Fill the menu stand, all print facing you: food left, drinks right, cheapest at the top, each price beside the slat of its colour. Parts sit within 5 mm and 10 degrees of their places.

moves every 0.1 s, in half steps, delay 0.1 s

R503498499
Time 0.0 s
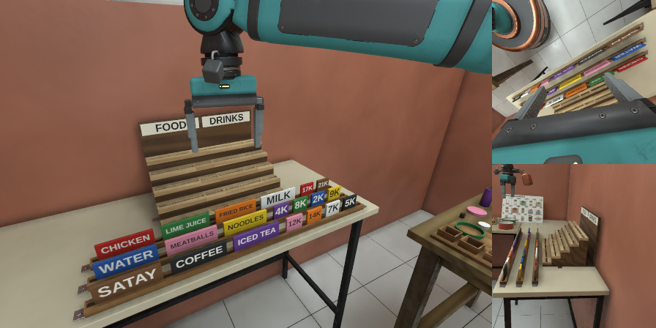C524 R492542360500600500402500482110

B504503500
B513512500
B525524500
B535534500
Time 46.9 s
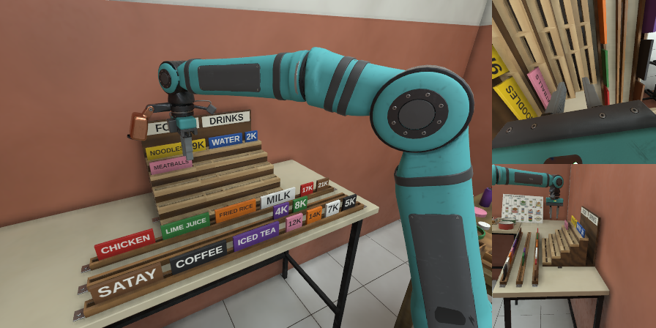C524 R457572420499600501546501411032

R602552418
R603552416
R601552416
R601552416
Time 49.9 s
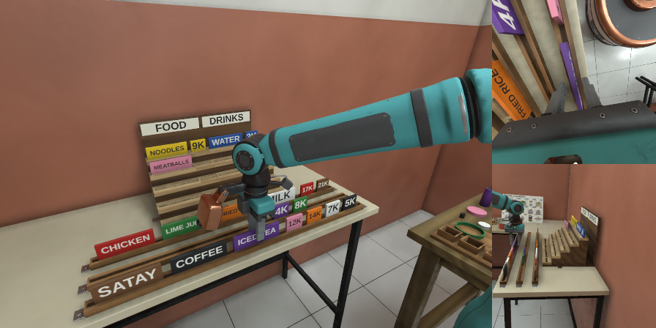C524 R507612380501600500546500411032

R501498498500500500468
hold
hold
hold
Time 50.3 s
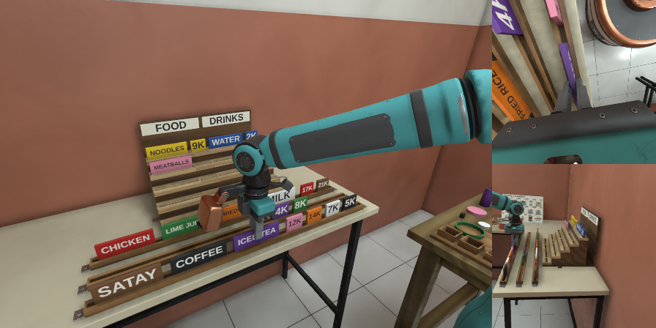C524 R506612380501600500546500411007

R503496499
R503478499
R501460503
R496440522
R489434547
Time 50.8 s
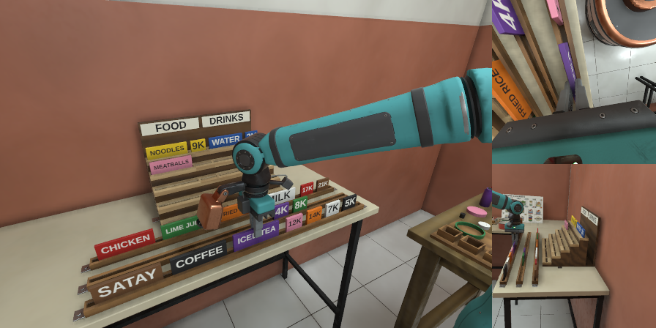C524 R506609380501600500546500411007

R479436580
R475442604
R472448617
R472452624502500501500
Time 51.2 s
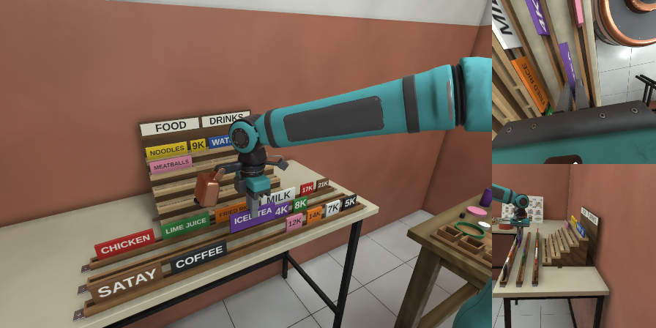C524 R503599393501600499546499411007

R471454626
R471454626
R471454626
R471454626
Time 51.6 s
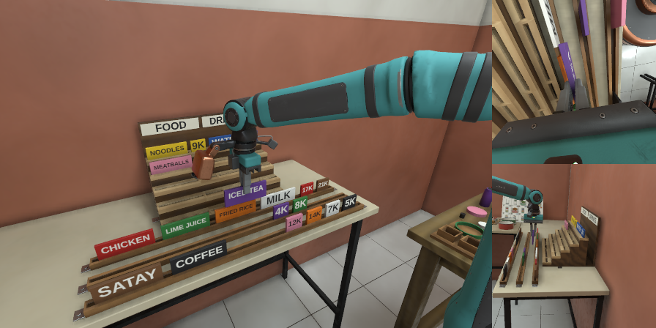C524 R498592413500600500546500411007

R471454626
R471454626
R471454626
R471454626
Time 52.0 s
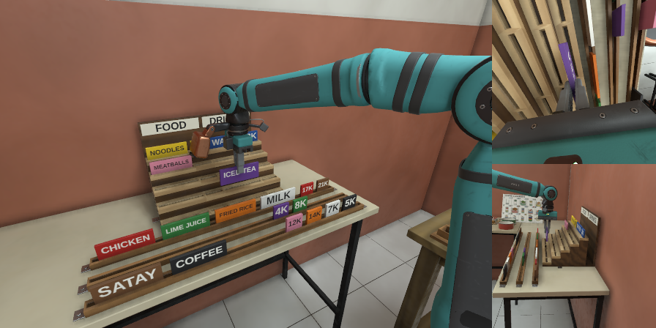C524 R493585433500600500546500411007

R471454626
R470452621
R474452612
R478458594
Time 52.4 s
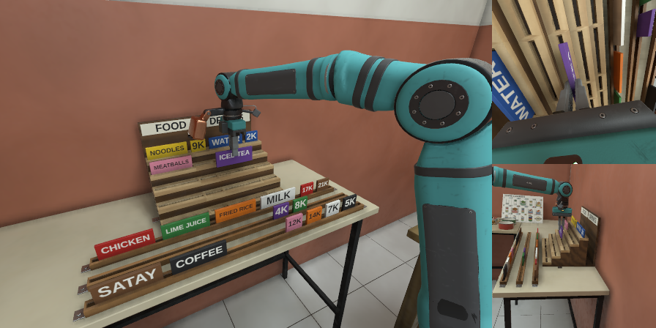C524 R487578453500600500546500411007

R487486564
R495516532
R499526508
R503518499499500502500
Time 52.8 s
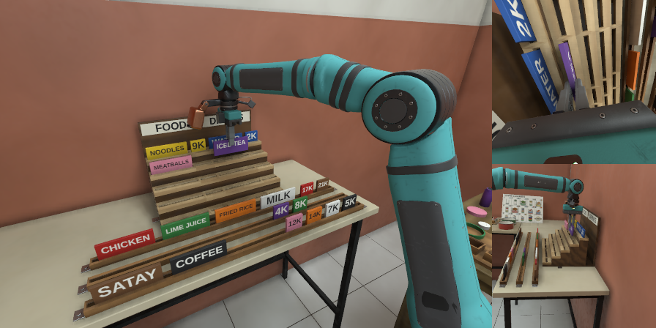C524 R485577464500600500546500411007

hold
hold
hold
hold
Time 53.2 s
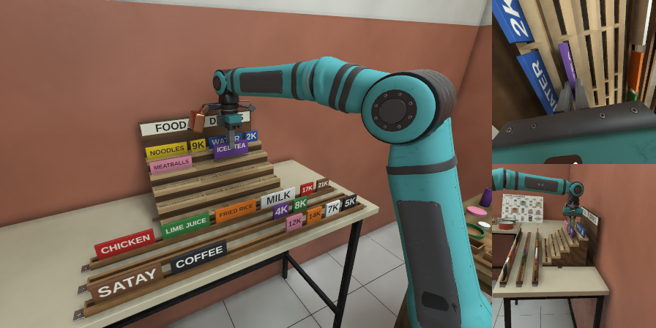C524 R485578464500600500546500411007

R501504498502500501500
R501510498
R501520498
R503526499
R503524499
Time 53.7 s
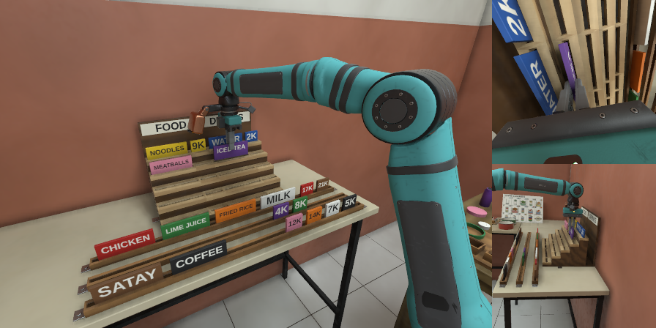C524 R485580464500600500546501411007

R503518499500500500514
hold
hold
hold
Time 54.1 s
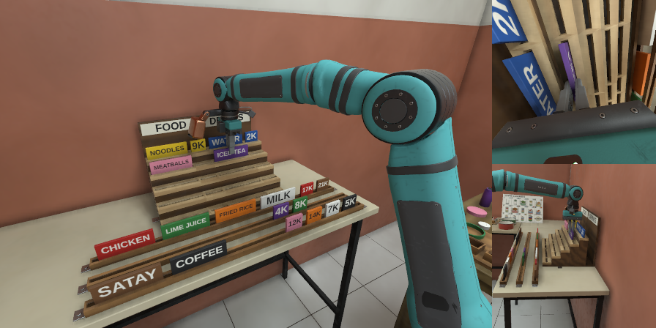C524 R485584464500600500546500411007

hold
hold
R503492499
R503472499
R503448499
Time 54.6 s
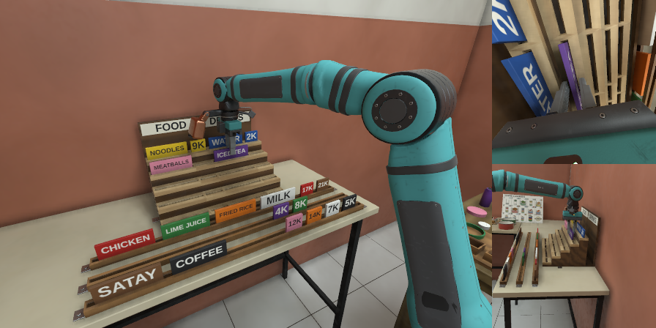C524 R485584464500600500546500411021

R505420493
R512406485502500501511
R530416460
R550442433
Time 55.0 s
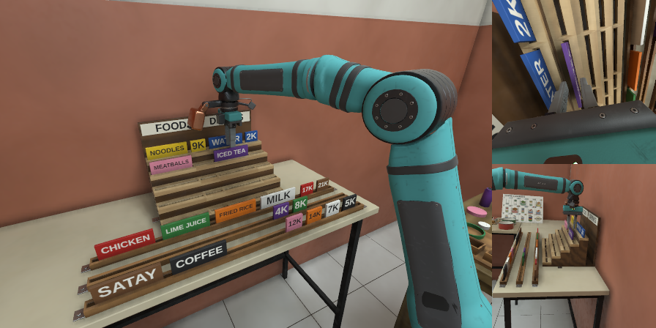C524 R485572463500600501546501411032

R567486412
R576524402
R576552402
R576566402498500499500
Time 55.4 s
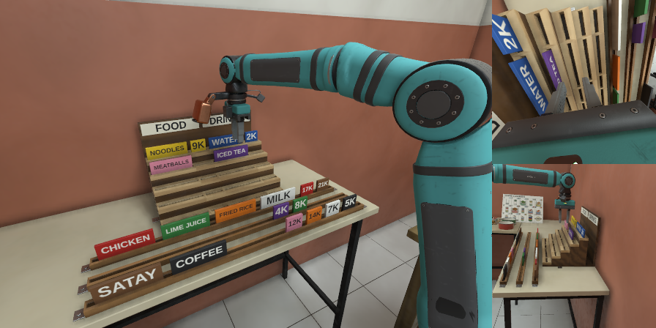C524 R495570450499600501546501411032

R575568402
R575568400
R575568400
R577568400
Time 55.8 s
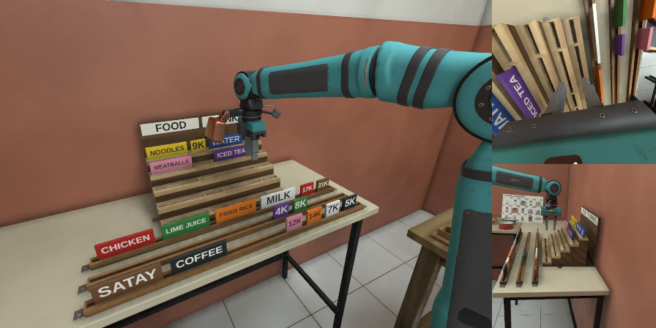C524 R507581434500600501546501411032

R576568402
R576564402
R573558405
R568550414
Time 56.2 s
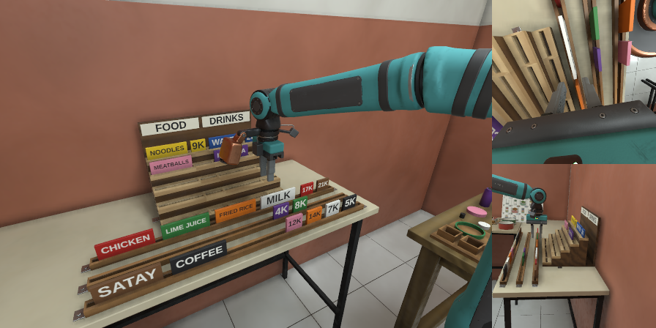C524 R519593419500600501546501411032

R548550439
R527552467
R509540488
hold
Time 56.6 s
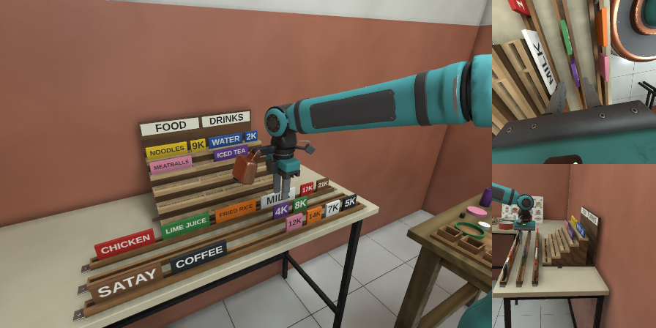C524 R527601410500600501546501411032

hold
hold
hold
R503526499
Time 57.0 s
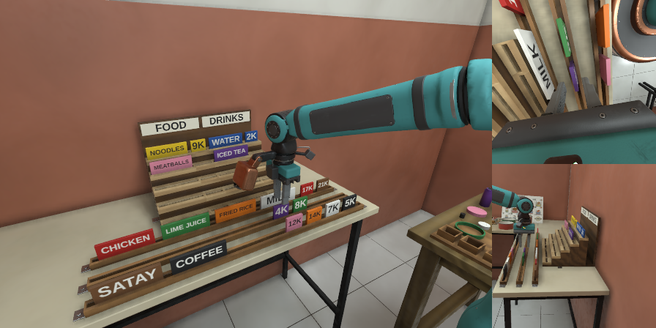C524 R527603410500600500546500411032

R503548499
R503558497
R503542499
R503522497
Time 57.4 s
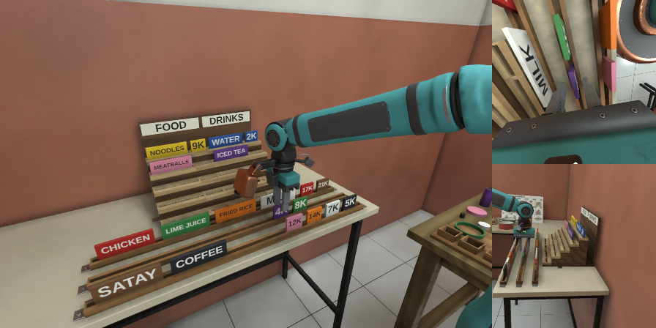C524 R527611409500600500546500411032

R501508498500500500500
hold
R501498498500500500468
hold
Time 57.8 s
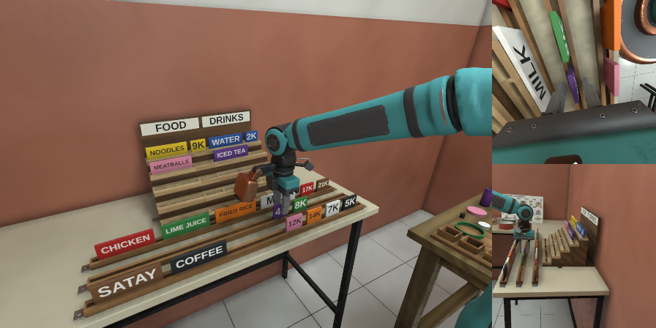C524 R527612409500600500546500411032

hold
hold
R503494499
R501478498
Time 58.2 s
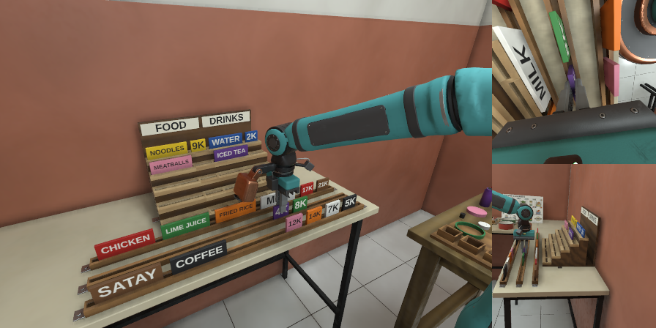C524 R527612409500600500546500411007

R501458503
R495436519
R490422543
R482420577
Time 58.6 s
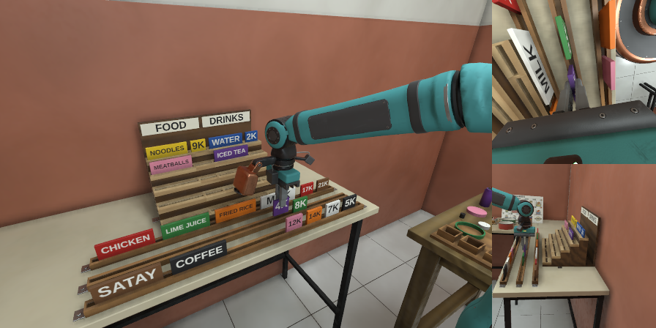C524 R526606411500600500546500411007

R475426604
R470436623
R468440633
R470444634
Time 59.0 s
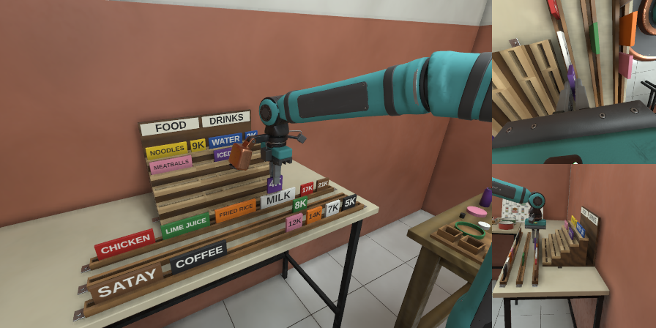C524 R521593430500600500546500411007

R469444636
R470444634
R469444636
R468444633
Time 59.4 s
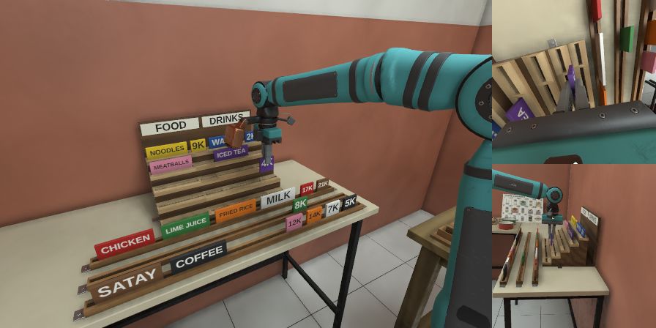C524 R516584452500600500546500411007

R469444631
R472440622
R476446606
R486478572
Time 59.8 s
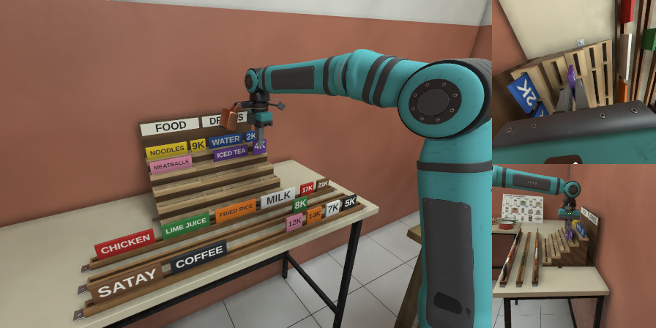C524 R511575472500600500546500411007

R493514538
R498528510
hold
R503506499500500500500
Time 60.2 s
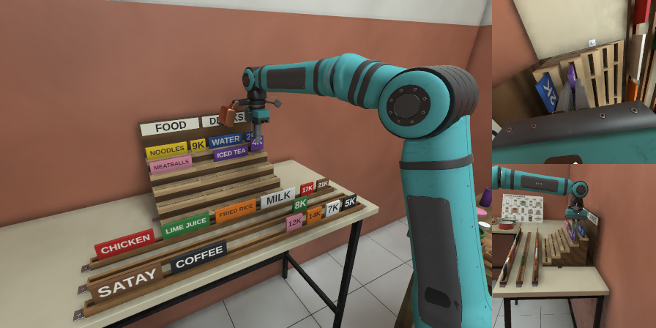C524 R510578477500600500546500411007

hold
R503498499
hold
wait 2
R503496497
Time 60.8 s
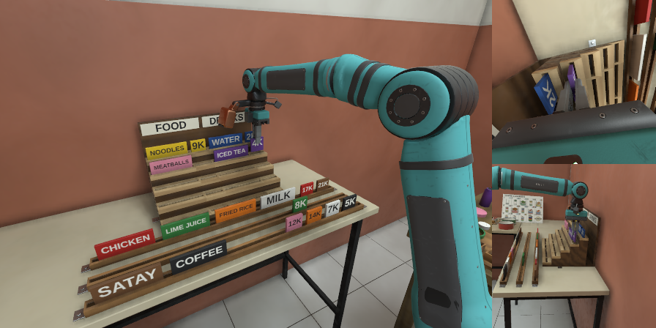C524 R510578477500600500546500411007

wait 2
R503502497
R503510499
R503520499
R503526499501500503500
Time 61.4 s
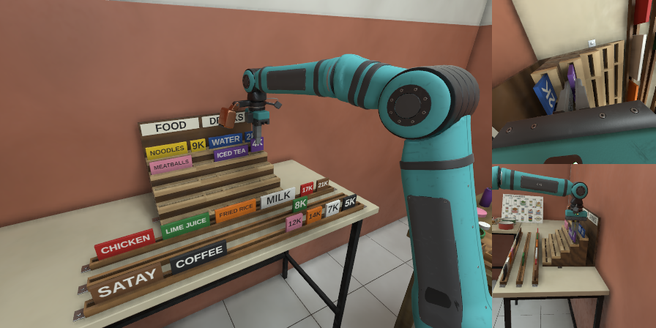C524 R510579477500600500546500411007

R501524498
R501516496501500503514
R503508497500500500500
R503502499
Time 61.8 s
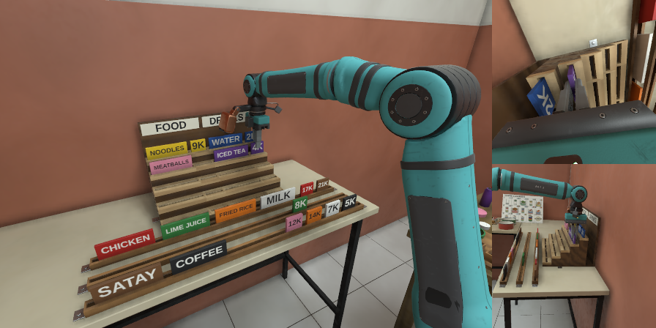C524 R510583476499600500546501411020

hold
R503494499
R503472499
R501446496
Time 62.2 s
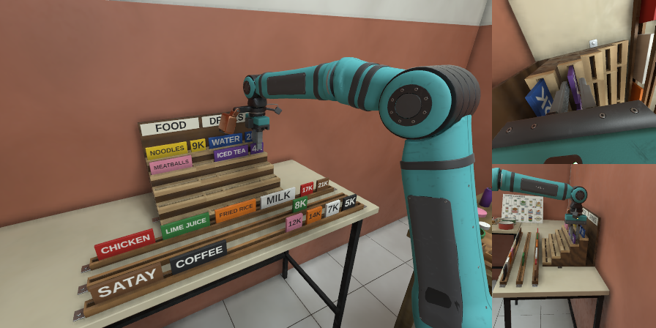C524 R510583477500600500546500411021

R503418492
R507404481500500500511
R516412451
R527436416
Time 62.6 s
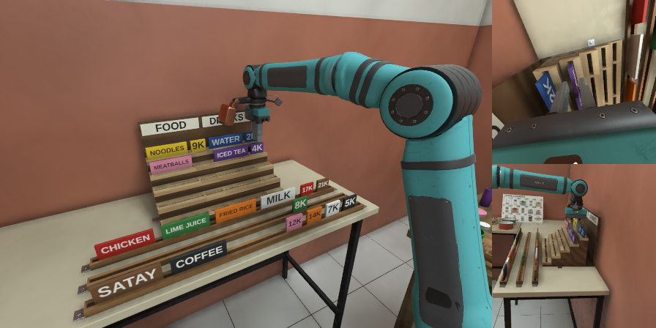C524 R510573476500600500546500411021

R536478385
R539516371
R541544370
R539558371
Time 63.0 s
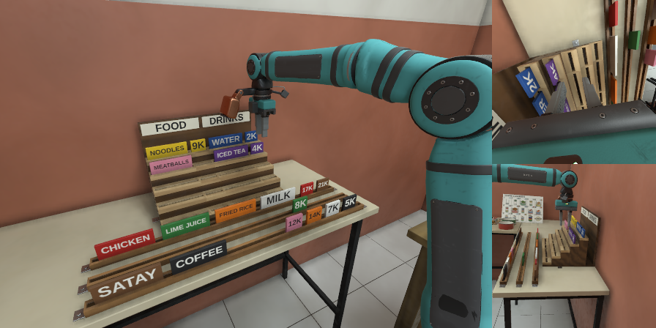C524 R515568458500600501546501411032

R539560370
R539560370
R541558370
R539558370
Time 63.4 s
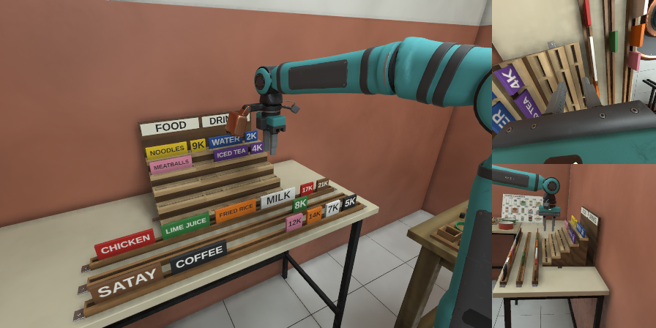C524 R521578438500600501546501411032

R541560370
R539560370
R539560370
R539556371
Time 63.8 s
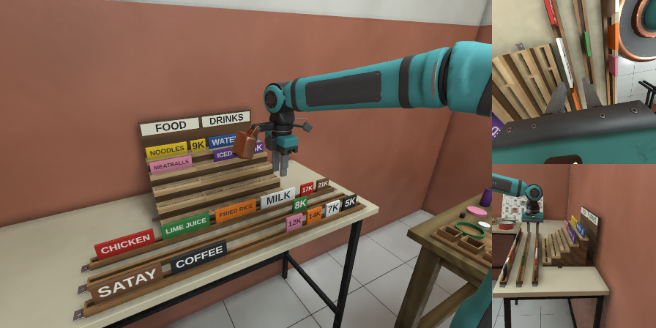C524 R528588417500600501546501411032

R537548375500500500500
R536542385
R526546418
R515550454
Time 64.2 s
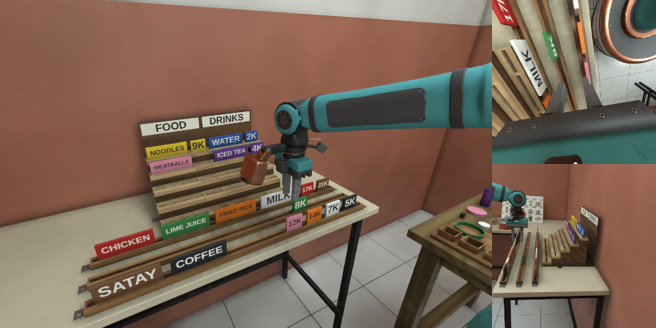C524 R534597398500600501546501411032

R506540485
R501524496
hold
hold
